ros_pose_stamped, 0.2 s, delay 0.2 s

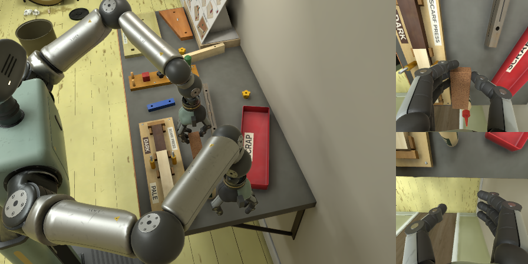R 561 -270 162, 0 2 -100, 100 -1 0, 60, tips 0 -39 145, 23 38 147, 0 38 147, -23 38 147. L 546 58 137, 1 0 -100, 98 -19 1, 34, tips 0 24 144, 23 -14 144, 0 -28 147, -23 -27 147. Base. Camera 340 -758 1132, 17 63 -76, 95 -31 -5
right_pose: {position: {x: 0.5608, y: -0.2700, z: 0.1616}, orientation: {x: -0.710, y: -0.704, z: -0.006, w: 0.008}}
right_gripper: {position: 0.0596}
right_thumb: {thumb_x: 0.0000, thumb_y: -0.0394, thumb_z: 0.1449}
right_index: {index_x: 0.0230, index_y: 0.0375, index_z: 0.1468}
right_middle: {middle_x: 0.0000, middle_y: 0.0379, middle_z: 0.1465}
right_ring: {ring_x: -0.0230, ring_y: 0.0380, ring_z: 0.1466}
left_pose: {position: {x: 0.5460, y: 0.0581, z: 0.1370}, orientation: {x: 0.771, y: 0.637, z: 0.004, w: 0.002}}
left_gripper: {position: 0.0343}
left_thumb: {thumb_x: 0.0000, thumb_y: 0.0242, thumb_z: 0.1442}
left_index: {index_x: 0.0230, index_y: -0.0145, index_z: 0.1438}
left_middle: {middle_x: 0.0000, middle_y: -0.0278, middle_z: 0.1468}
left_ring: {ring_x: -0.0230, ring_y: -0.0267, ring_z: 0.1468}
base: {forward: 0.0000, left: 0.0000, turn_left: 0.000}

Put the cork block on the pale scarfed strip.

right_pose: {position: {x: 0.5616, y: -0.2702, z: 0.1607}, orientation: {x: -0.710, y: -0.704, z: -0.006, w: 0.007}}
right_gripper: {position: 0.0605}
right_thumb: {thumb_x: 0.0000, thumb_y: -0.0403, thumb_z: 0.1449}
right_middle: {middle_x: 0.0000, middle_y: 0.0384, middle_z: 0.1465}
right_ring: {ring_x: -0.0230, ring_y: 0.0384, ring_z: 0.1466}
left_pose: {position: {x: 0.4420, y: 0.0889, z: 0.1375}, orientation: {x: 0.761, y: 0.649, z: 0.004, w: -0.003}}
left_gripper: {position: 0.0190}
left_thumb: {thumb_x: 0.0000, thumb_y: 0.0113, thumb_z: 0.1402}
left_index: {index_x: 0.0230, index_y: -0.0165, index_z: 0.1448}
left_middle: {middle_x: 0.0000, middle_y: -0.0138, middle_z: 0.1438}
left_ring: {ring_x: -0.0230, ring_y: -0.0157, ring_z: 0.1438}
